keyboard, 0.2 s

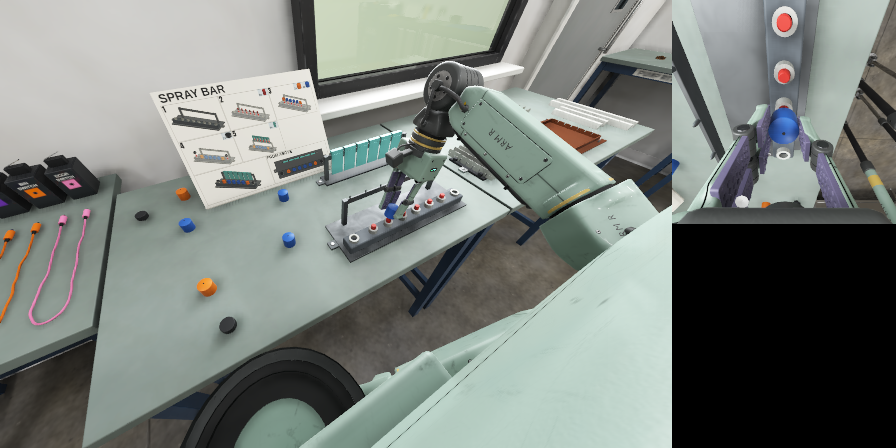R 137 364 382, -23 96 -13, 49 0 -87, 28. Base. Camera 454, 0 74 67, 100 0 0

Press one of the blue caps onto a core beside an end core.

> f1 x13
